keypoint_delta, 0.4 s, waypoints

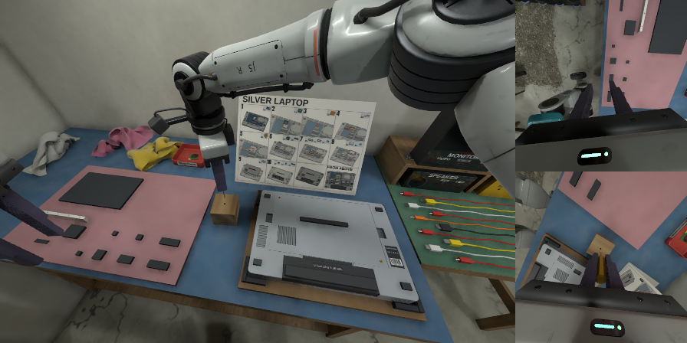R -95 364 323, 0 100 0, -31 0 95, 17. L -372 316 139, 0 100 0, -5 0 100, 40. Base. Head 0 45. Camera 1335, 0 71 71, 100 0 0

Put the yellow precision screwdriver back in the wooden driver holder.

R498510499496500515506501483 L500500500 B500500500
